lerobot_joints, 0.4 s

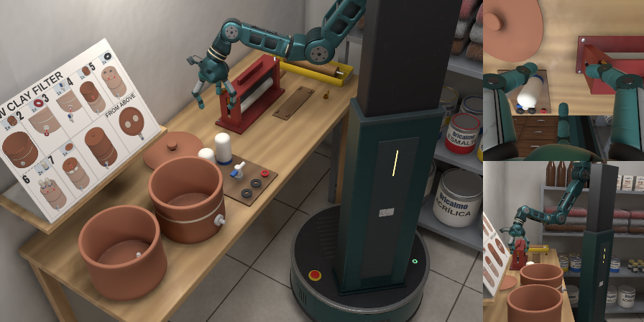R joints -76 24 85 21 -74 149, 162 482 935, 0 0 -100, 31 -95 0, 84, tips 0 -52 152, 40 23 152, -46 26 152. Torso joints 780. Base. Camera -1302 531 2021, 73 -6 -68, -13 -99 -6
{"j1.pos": -75.9, "j2.pos": 23.7, "j3.pos": 84.8, "j4.pos": 20.7, "j5.pos": -74.1, "j6.pos": 148.6, "grip.pos": 57, "thumb_x.pos": 0.0, "thumb_y.pos": -52.0, "thumb_z.pos": 152.4, "index_x.pos": 39.9, "index_y.pos": 23.1, "index_z.pos": 151.8, "middle_x.pos": -45.6, "middle_y.pos": 26.3, "middle_z.pos": 152.4, "t1.pos": 780.4, "forward.pos": 0.0, "left.pos": 0.0, "turn_left.pos": 0.0}

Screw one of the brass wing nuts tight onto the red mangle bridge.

{"j1.pos": -71.7, "j2.pos": 22.4, "j3.pos": 86.6, "j4.pos": 23.2, "j5.pos": -76.1, "j6.pos": 144.7, "grip.pos": 59, "thumb_x.pos": 0.0, "thumb_y.pos": -52.1, "thumb_z.pos": 152.4, "index_x.pos": 45.2, "index_y.pos": 26.0, "index_z.pos": 152.5, "middle_x.pos": -46.1, "middle_y.pos": 26.5, "middle_z.pos": 152.4, "t1.pos": 780.2, "forward.pos": 0.0, "left.pos": 0.0, "turn_left.pos": 0.0}
